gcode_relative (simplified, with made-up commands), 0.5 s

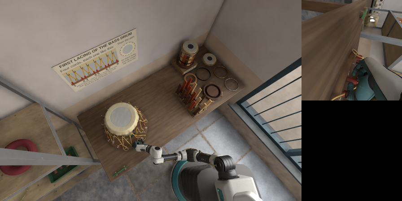R 604 -443 34, 27 -82 -50, 95 31 0, 9, tips 17 30 106, 17 65 108, 7 44 74, -10 41 66, -21 39 60. Base. Camera 555 -244 1405, -8 -38 -92, -99 13 3

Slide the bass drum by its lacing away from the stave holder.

G91 G1 X2.3 Y-7.1 Z-0.3
